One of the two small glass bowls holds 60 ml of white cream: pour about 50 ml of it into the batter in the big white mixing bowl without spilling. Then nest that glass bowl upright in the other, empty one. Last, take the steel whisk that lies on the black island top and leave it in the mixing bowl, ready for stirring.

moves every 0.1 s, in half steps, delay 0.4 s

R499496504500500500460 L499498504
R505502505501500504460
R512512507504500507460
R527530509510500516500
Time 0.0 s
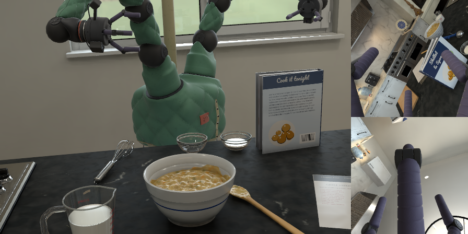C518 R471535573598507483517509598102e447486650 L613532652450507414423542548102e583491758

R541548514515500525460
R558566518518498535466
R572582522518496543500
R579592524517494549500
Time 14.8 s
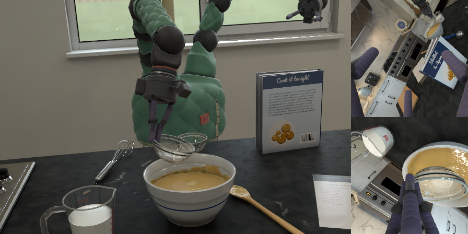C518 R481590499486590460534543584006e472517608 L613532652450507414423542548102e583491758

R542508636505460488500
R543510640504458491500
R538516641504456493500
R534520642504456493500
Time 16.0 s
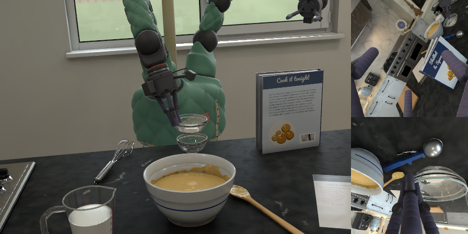C518 R496599559530592473483533593006e458489642 L613532652450507414423542548102e583491758

R507542575
R503534551502494499500
R499518527
hold
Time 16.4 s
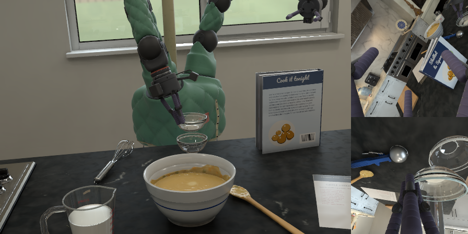C518 R499606580534592480464532588006e457486648 L613532652450507414423542548102e583491758

R499500504
hold
hold
hold
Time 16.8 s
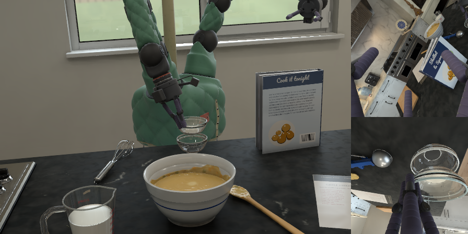C518 R500611586535592482462532587006e457487648 L613532652450507414423542548102e583491758

hold
hold
hold
hold
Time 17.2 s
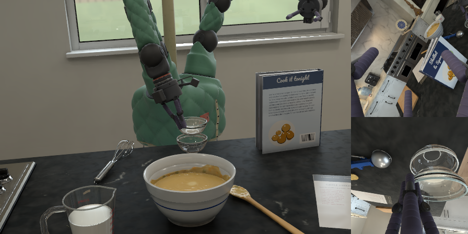C518 R500611586535592482462532587006e457487648 L613532652450507414423542548102e583491758

hold
hold
hold
hold
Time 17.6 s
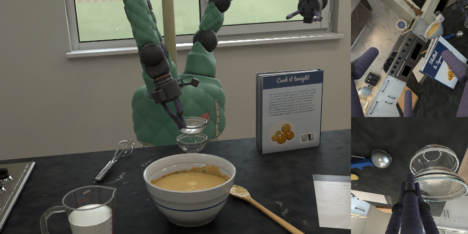C518 R500611586535592482462532587006e457487648 L613532652450507414423542548102e583491758

hold
hold
R499498502
R499508502
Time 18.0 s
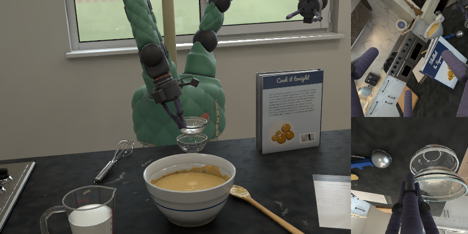C518 R500611586535592482462532587006e457487648 L613532652450507414423542548102e583491758

R499520502501500498500
R496530501
R496534501501500496500
R497532503
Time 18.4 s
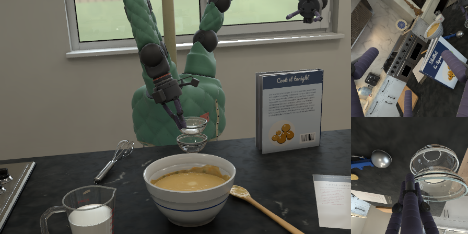C518 R500612586535592482462532587006e457487648 L613532652450507414423542548102e583491758

R499526504
R499520502
R499514502
R499508502
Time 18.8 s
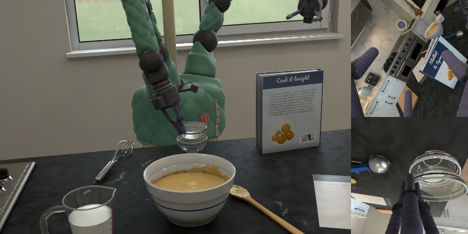C518 R499618586536591483462532587006e457491643 L613532652450507414423542548102e583491758

hold
hold
hold
R499498502500500500540
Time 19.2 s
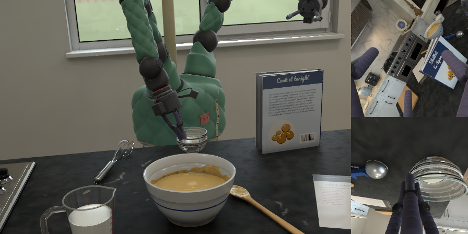C518 R499621586537591482462532587006e458492641 L613532652450507414423542548102e583491758

R499498502500500500540
R499498502500500500540
R499496502500500500540
R501496504500500500540
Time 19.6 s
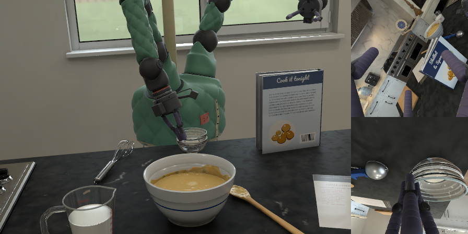C518 R499621586537591482462532587006e458493641 L613532652450507414423542548102e583491758

R501496504500500500529
hold
hold
hold
